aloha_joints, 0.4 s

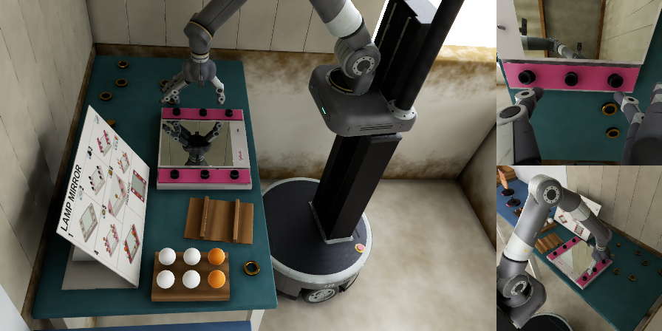R joints 3 34 -18 113 7 41 -36, 530 -158 922, 0 0 -100, 99 -14 0, 133, tips 0 -80 176, 30 124 157, 0 76 178, -30 125 157. Torso joints 812. Base. Camera 731 1059 1923, -23 -64 -73, -97 22 11
[0.056, 0.597, -0.321, 1.974, 0.126, 0.719, -0.625, 0.87, 0.000, -0.080, 0.176, 0.030, 0.124, 0.157, 0.000, 0.076, 0.178, -0.030, 0.125, 0.157, 0.812, 0.000, 0.000, 0.000]

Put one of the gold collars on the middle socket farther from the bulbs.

[0.085, 0.637, -0.323, 1.908, 0.125, 0.754, -0.631, 0.69, 0.000, -0.068, 0.176, 0.030, 0.125, 0.157, 0.000, 0.058, 0.178, -0.030, 0.124, 0.157, 0.812, 0.000, 0.000, 0.000]
